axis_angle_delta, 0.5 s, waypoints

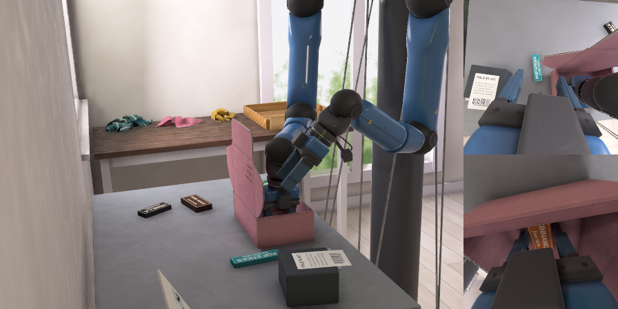R 423 9 18, -4 -9 -99, 91 -41 0, 54. L 512 131 205, 52 -38 -76, -59 -81 0, 70. Base. Camera 1384 1047 622, -59 -76 -27, -78 62 -5

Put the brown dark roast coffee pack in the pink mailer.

right position: -0.3 -0.8 7.0; rotation: 0.11 -0.51 -0.85 3.8; gripper: 8.2
left position: 0.0 0.0 0.0
base: 0.0 0.0 0.0
